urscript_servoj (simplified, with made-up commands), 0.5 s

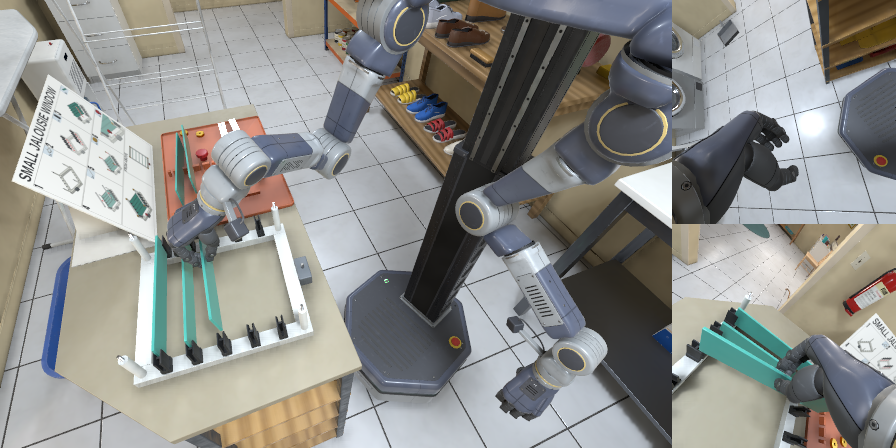R joints 13 29 -27 93 -11 -91 35, 553 -208 1008, -2 -4 -100, 91 -42 0, 0, tips 15 39 124, 24 53 126, 6 54 125, -9 40 59, -20 37 57. L joints 87 -20 -9 85 10 -63 -82, 150 349 706, -42 0 -91, -91 0 42, 38, tips 15 -20 124, 21 -73 125, 4 -74 125, -12 -74 122, -28 -76 110. Torso joints 704. Base. Camera 614 228 1547, -44 -47 -77, -75 67 1
right: servoj([0.2354, 0.5135, -0.4781, 1.6265, -0.1910, -1.5910, 0.6075])
right: rq_move(255)
right: set_thumb([0.015, 0.039, 0.124])
right: set_index([0.024, 0.053, 0.126])
right: set_middle([0.006, 0.054, 0.125])
right: set_ring([-0.009, 0.040, 0.059])
right: set_little([-0.020, 0.037, 0.057])
left: servoj([1.5142, -0.3452, -0.1596, 1.4824, 0.1708, -1.1052, -1.4383])
left: rq_move(154)
left: set_thumb([0.015, -0.020, 0.124])
left: set_index([0.021, -0.073, 0.125])
left: set_middle([0.004, -0.074, 0.125])
left: set_ring([-0.012, -0.074, 0.122])
left: set_little([-0.028, -0.076, 0.110])
set_torso([0.704])
set_base([0.000, 0.000, 0.0000])

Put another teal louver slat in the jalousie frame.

right: servoj([0.2319, 0.4392, -0.5044, 1.6309, -0.2783, -1.4979, 0.6716])
right: set_thumb([0.017, 0.054, 0.118])
right: set_index([0.022, 0.045, 0.123])
right: set_middle([0.005, 0.047, 0.121])
right: set_ring([-0.010, 0.040, 0.059])
right: set_little([-0.019, 0.038, 0.056])
left: rq_move(153)
left: set_index([0.021, -0.074, 0.126])
set_base([0.000, 0.000, 0.0002])
